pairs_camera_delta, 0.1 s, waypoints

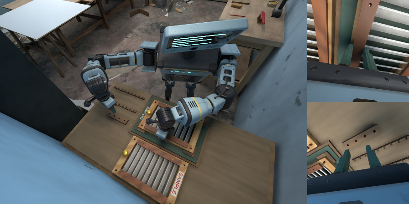R -244 41 795, 6 56 83, -73 -54 42, 40. L 66 183 765, 7 55 83, 47 -75 47, 26. Base. Camera 1675, -6 -55 -83

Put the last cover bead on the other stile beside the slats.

R: position x=+0 y=+0 z=+1 | L: position x=+0 y=-2 z=+2 grip=-25 | base forward=+0 left=-1 turn_left=+0.0
